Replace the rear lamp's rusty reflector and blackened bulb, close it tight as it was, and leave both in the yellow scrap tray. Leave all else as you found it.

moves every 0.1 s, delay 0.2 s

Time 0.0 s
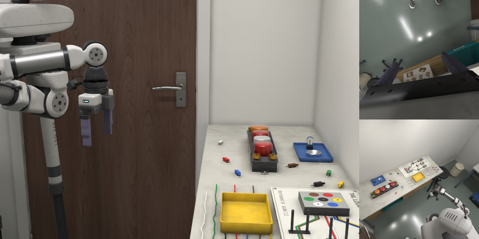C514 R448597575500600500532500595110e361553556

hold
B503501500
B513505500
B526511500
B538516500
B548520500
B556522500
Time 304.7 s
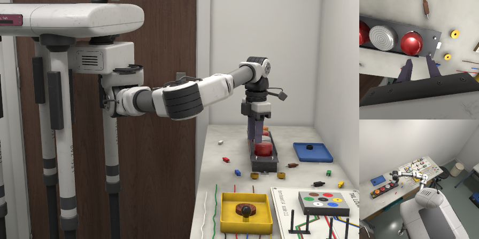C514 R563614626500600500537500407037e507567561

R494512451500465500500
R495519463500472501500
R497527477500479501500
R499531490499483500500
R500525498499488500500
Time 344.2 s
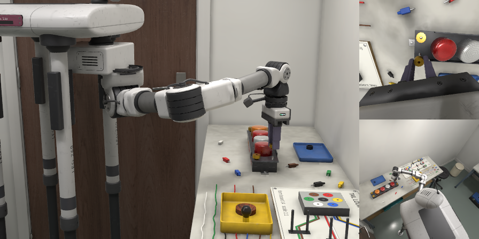C514 R576617619500600500477500597024e509570562

R500508500
R500503500
hold
hold
R500501500500525500500
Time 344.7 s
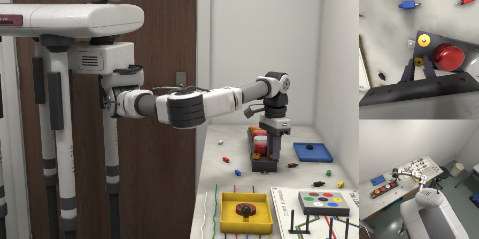C514 R576624619500600500467500594024e509573562

R500501500500550499500
R500501500499563499500
R500501500499563499500
R500501500499563500500
R500501500499564499500
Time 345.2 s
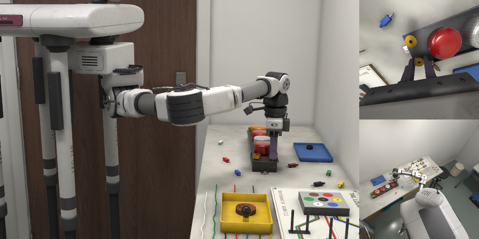C514 R576624619500600500532500595024e508571562

R500501500499564499500
R500501501499564499500
R500501501500563499500
R501501501500563499500
R501501501500563499500
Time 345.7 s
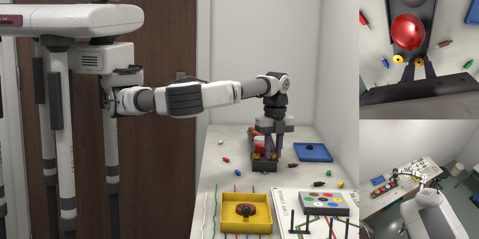C514 R576624619500600500599500513023e508567562

R501501501500564499500
R502501501499564499500
R502501500499563499500
R502501500499563498500
R502500500499564498500
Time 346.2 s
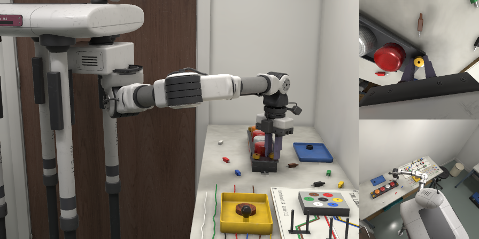C514 R575624619499600500555501417023e507561563

R503500500499564498500
R503500499499563498500
R503500499499563498500e500497501
R503500499498564499500e501503499
R502500499499564499500
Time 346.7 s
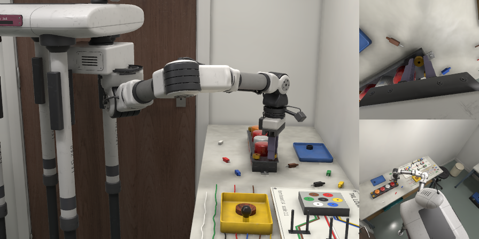C514 R575624619499600501450501414023e506554565

R502500499499563499500e501499501
R502500498499563499500e501500501
R502500498499559499510
R502500498499539499507
R501500498499517499500
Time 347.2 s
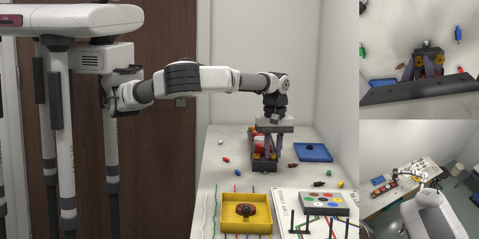C514 R576624619500600501400500507023e506554565

hold
R500500500
hold
hold
hold
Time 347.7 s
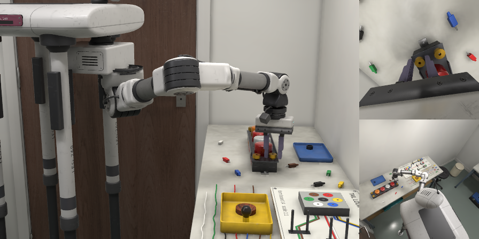C514 R576624619500600500405500531030e506552565

hold
R500500500500475501500
R500500500500450501500
R500500500500438501500
R500500500500438501500
R500500500500437501500e502518495
R500500501501437501500
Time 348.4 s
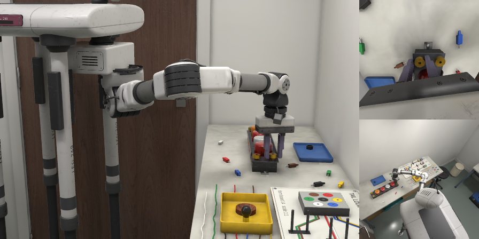C514 R576624619500600500403500476030e506556564

R499500500501437501500
R500500500500437501500
R500500500500437500500
R500500500501437500500
R499500500501437501500
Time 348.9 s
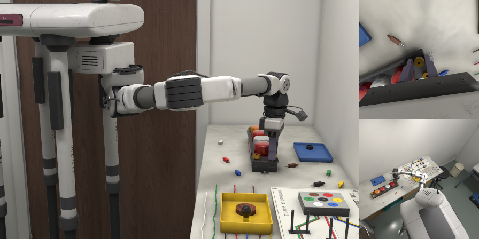C514 R576624619499600500478500402030e507563563

R500500501500437501500
R500500501500437501500
R500500500500437501500e502513499
R500500500501437501500
R500500500501437501500
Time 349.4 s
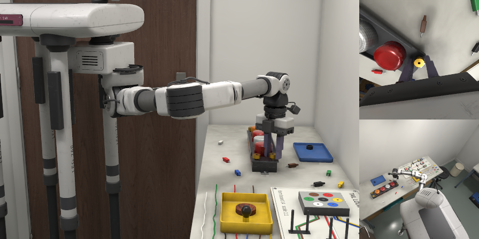C514 R576624619500600500578500438030e508568562

R500500500500437501500
R499500500500437500500
R500500501501437501500
R500500500501437501500
R500500500500437501500
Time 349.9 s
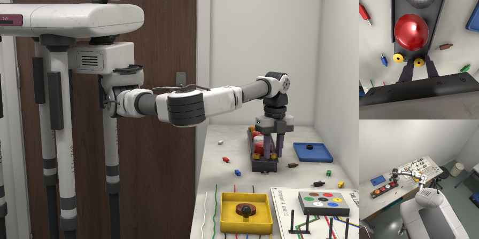C514 R576624619500600499590500543030e509573562

R500500500500437500500
R500500501500437501500e500509499
R500500500501441501470
R500500500500462501500
R500499500500489500500
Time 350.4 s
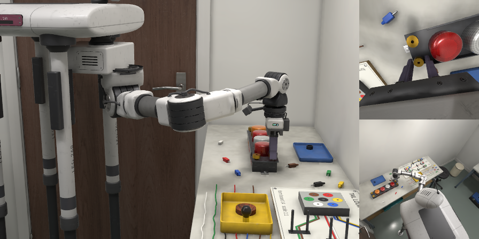C514 R576624619500600499501501600030e509576562

R500500500500522500500
R500500500500547499500
R499500501499561499500
R499500501500563499500
R499500501500563500500
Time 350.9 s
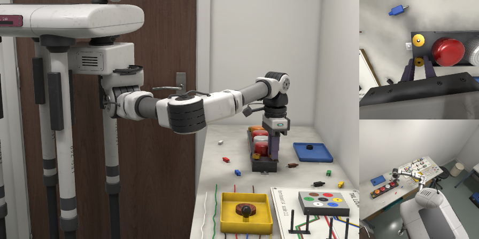C514 R576624619500600500500500600024e509576562

R499500501500563500500
R499500501500564500500
R500500501499564499500e501496501
R500500501499564499500
R500500501500563499500
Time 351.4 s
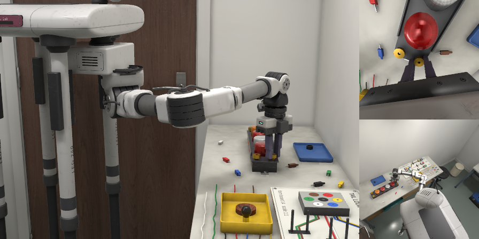C514 R576624619500600500590500544023e508572562

R500500501500563499500
R500500501500563499500
R500500501499563499500
R500500501499563499500
R500500501499563499500
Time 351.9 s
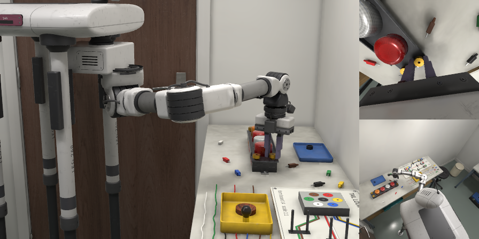C514 R576624619499600500579501439023e508569562

R500500501499563498500
R500500501499563498500
R500500500499564499500
R500500500499564499500
R501500500499563499500
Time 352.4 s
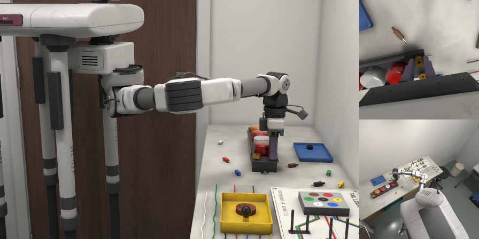C514 R576624619500600501480500402023e507563562

R501499500499563499500
R501499500499563499500
R500499500499563499500
R500499500500559499510
R500499500500539500507
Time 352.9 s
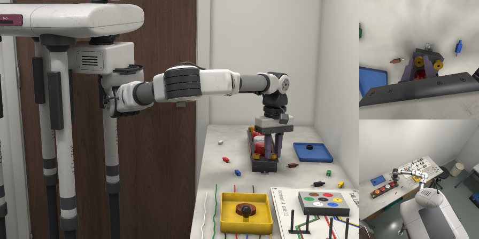C514 R576624619500600500403500476023e506556564

R500499500500516500500
hold
hold
hold
hold
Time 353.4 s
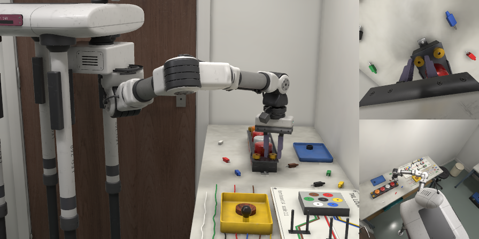C514 R576624619500600500405500532030e506552566

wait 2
R500500500500476500500
R500501500500451500500e502516495
R500501500500438501500
R500501500500437501500
R500500500500437501500
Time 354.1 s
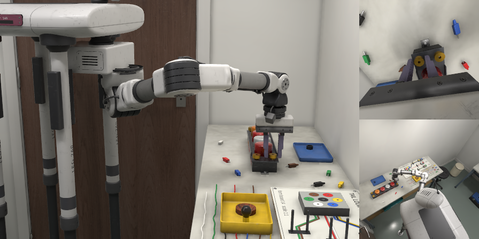C514 R576624619500600500400500500030e506554565

R500500500500437501500
R500500500500437501500
R500501500501437501500e501514497
R500501500501437501500
R500500500500437500500
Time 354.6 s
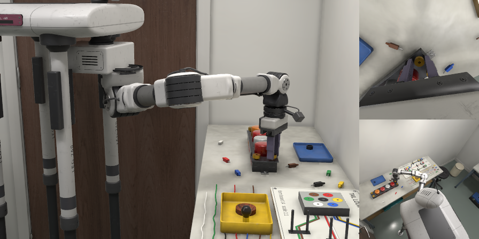C514 R576624619500600500456500410030e507561563

R500500500500437500500
R500500500500437501500e501512498
R500500500500437501500
R500500501501437501500
R500501500501437501500
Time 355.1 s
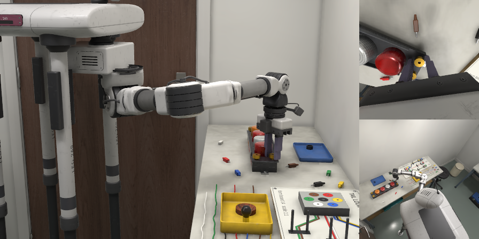C514 R576624619500600500562500421030e508567562

R500500500500437501500
R500500500500437501500
R500500501500437501500
R500501500501437501500e502511500
R500501500501437501500
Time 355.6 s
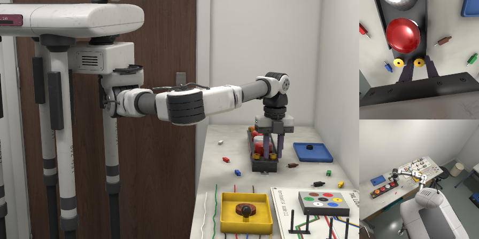C514 R576624619500600499598500521030e509571562

R500500500501437501500
R500500500500437500500
R500500500500437500500
R500501500500441501470
R500500500500461501500
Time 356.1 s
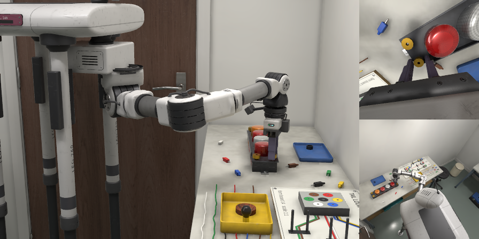C514 R576624619500600500524500597030e509575562

R500500500500489500500
R500500500500523500500
R500500500500548499500e501499501
R499500501500560499500
R499500501500563499500
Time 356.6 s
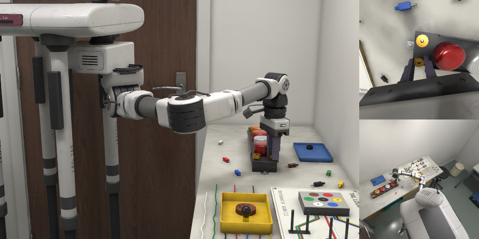C514 R576624619500600500482500598024e509576562

R499500501500563500500
R499500501500563500500
R500500501499564499500
R500500501499564499500
R500500501500563499500
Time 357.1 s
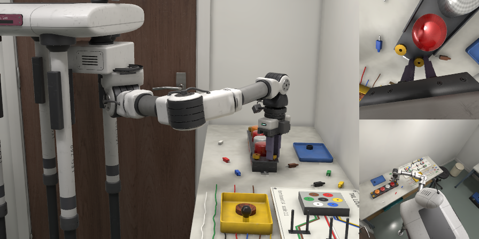C514 R576624619500600500571500571024e509574562

R500500501500563499500
R500500501500563499500
R500500501500563499500
R500500501499563499500e498493500
R500500501499564498500
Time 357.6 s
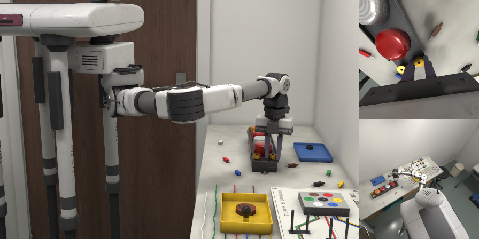C514 R576624619499600500590501457024e508569562

R500500501499563498500
R500500501499563499500
R500500501499563499500
R501500500499563499500
R501500500499563499500
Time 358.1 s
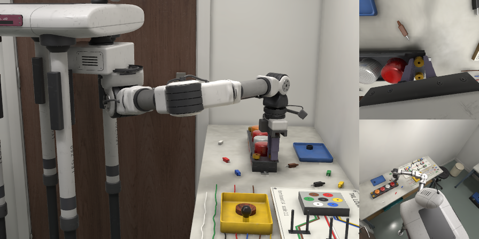C514 R576624619499600500501500400024e508565562

R501499500499563499500
R501499500499563499500e499488503
R500499500499563499500
R500499500499564499500
R500499500499560499510
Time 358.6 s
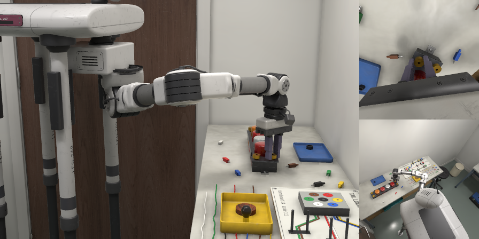C514 R576625619500600501411500455024e507559563

R500499500500539499506
R500499500500516500500
hold
hold
hold
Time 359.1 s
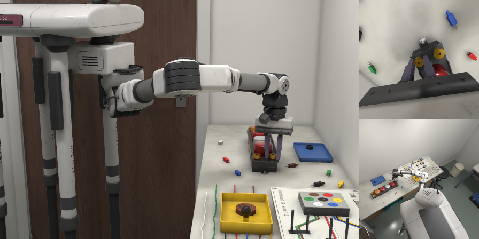C514 R576625619500600500406500533026e506553565

hold
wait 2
R500500500500475500500
R500500500500450500500
R500501500500438501500
R500501500500438501500e502517495
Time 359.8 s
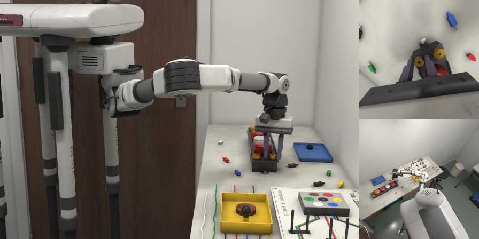C514 R576624619500600500402500522030e506554565

R500500500500437501500
R500500500500437501500
R500500501500437501500
R500500500500437501500
R500500500501437501500
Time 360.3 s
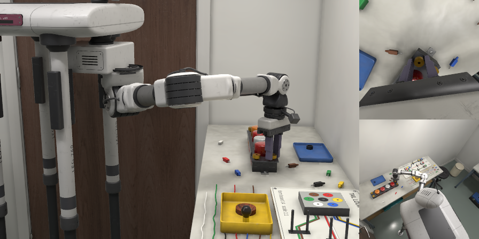C514 R576624619500600500437500423030e507561563

R500500500501437501500e500514497
R500500500501437500500
R500500500500437500500
R500500500500437501500
R500501501500437501500
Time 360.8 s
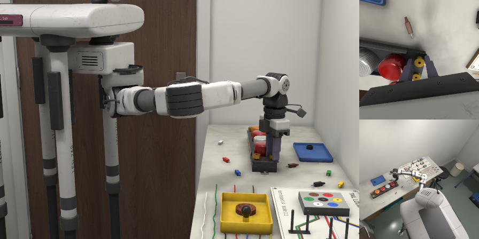C514 R576624619500600500542500409030e508567562

R500500500500437501500
R500500500500437501500
R500500500501437501500e501511499
R500500500501437501500
R500500500500437501500
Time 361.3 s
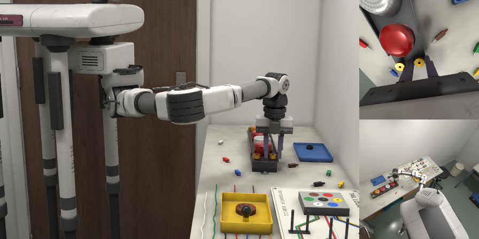C514 R576624619500600499599500486030e508571562

R500500501500437500500
R500500501500437500500
R500500500500437501500
R500500500500436501500e501508500
R500500500500441501470
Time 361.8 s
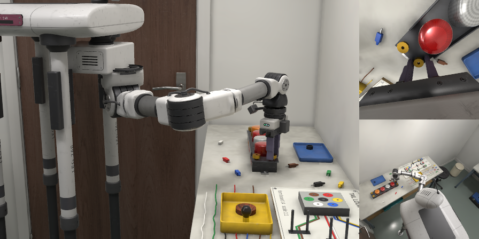C514 R576624619501600500546500589030e509575562

R500500500500462501500
R500499500500489500500
R500500500500522500500
R500500499500548499500
R500500500500560499500
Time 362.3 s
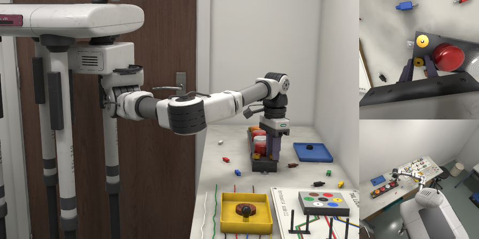C514 R576624619500600500471500596030e509577562

R500500500500563499500
R500500501500563500500
R500500501500563499500
R500500501500563499500e498497499
R500500501500563499500
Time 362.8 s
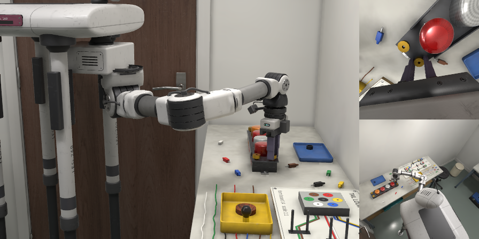C514 R576624619500600500564500577024e509574562

R500500501500563499500
R500500501500563499500
R500500501500563499500
R500500501499563499500
R500500501499563498500
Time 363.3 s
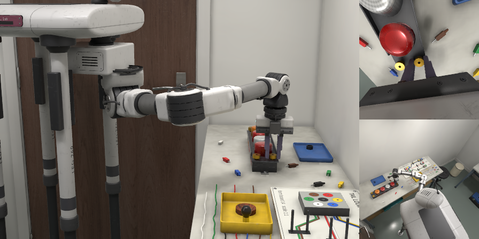C514 R576624619499600500597501477024e508571562

R500500501499563498500
R500500501499563499500e500493501
R500500501499563499500
R500500500499563499500
R500500500499563499500
